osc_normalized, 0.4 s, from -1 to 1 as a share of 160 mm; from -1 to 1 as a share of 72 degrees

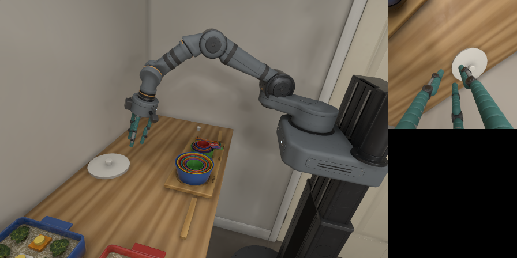R 716 62 121, 24 4 -97, -9 100 2, 47. Base. Camera 315 812 608, 18 -88 -45, -97 -24 9

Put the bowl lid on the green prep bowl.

[0.393, 0.302, -0.198, -0.094, -0.053, 0.342, 0.26, 0.000, 0.000, 0.000]
